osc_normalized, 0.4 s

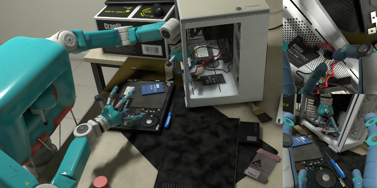R 386 150 147, 38 92 5, 82 -31 -48, 126, tips 0 -73 123, 72 0 123, 0 72 123, -72 0 123. L 510 475 84, 22 8 -97, -85 -47 -23, 17, tips 0 15 111, 94 0 110, 0 -15 111, -93 0 112. Camera 906 -751 936, -37 72 -59, 92 36 -14

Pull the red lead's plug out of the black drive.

[0.000, 0.000, 0.000, 0.000, 0.000, 0.000, -1.00, 0.000, 0.000, 0.000, 0.000, 0.000, 0.000, 0.000, 0.000, 0.000, 0.000, 0.000, 0.000, 0.011, -0.020, 0.001, -0.098, -0.048, 0.450, 0.73, 0.000, 0.000, 0.000, 0.000, 0.000, 0.000, 0.000, 0.000, 0.000, 0.008, 0.000, 0.007]
